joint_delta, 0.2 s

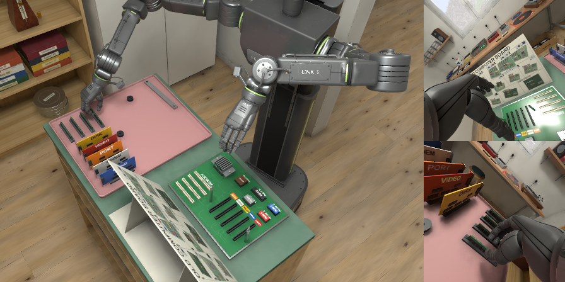R joints 90 75 -113 91 59 -38 51, 541 -468 53, 0 0 -100, 97 -26 0, 17, tips 12 24 104, 20 54 105, 5 54 105, -8 34 56, -17 33 50. L joints 136 37 -118 111 89 -67 73, 515 111 330, 0 0 -100, -100 0 0, 81, tips 13 10 103, 18 -89 104, 3 -90 105, -11 -90 102, -24 -88 86. Torso joints 757. Base. Camera 1150 473 1202, -52 -35 -78, -61 79 4

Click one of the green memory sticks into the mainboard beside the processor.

R488496497493491513510501t500500500i500500500m500500500r500500500l500500500 B500500500
